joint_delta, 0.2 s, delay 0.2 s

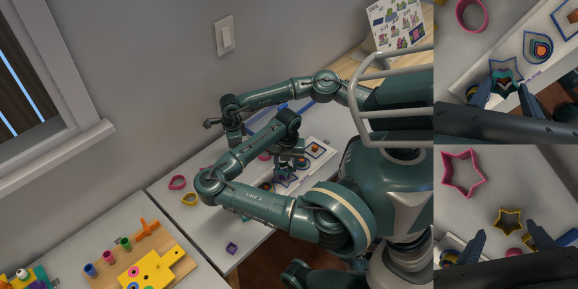R joints 102 -16 -109 45 -66 84 0, 514 114 59, -1 0 -100, 84 -54 -1, 77. L joints 88 27 -80 122 94 -98 41, 326 53 69, -1 0 -100, -81 -58 1, 49. Torso joints 262. Base. Camera -140 649 963, 57 -40 -71, -66 -75 -10

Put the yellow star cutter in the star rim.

R497501497503496494501500 L497503499501497502498497 B500500500
